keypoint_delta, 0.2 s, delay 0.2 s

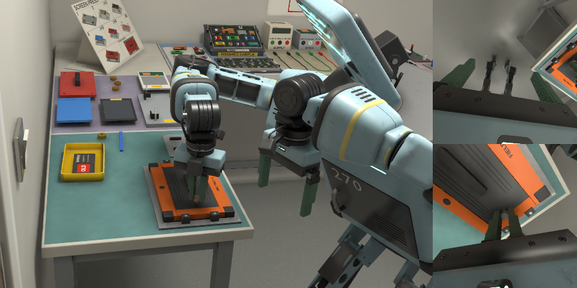R 6 660 1060, 1 100 -1, 96 -1 -28, 14. L 172 521 860, 0 100 0, -60 0 80, 110. Base. Camera 713, 3 44 90, 100 -8 0

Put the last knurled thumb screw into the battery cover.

R500511500514499496487499504 L500500500
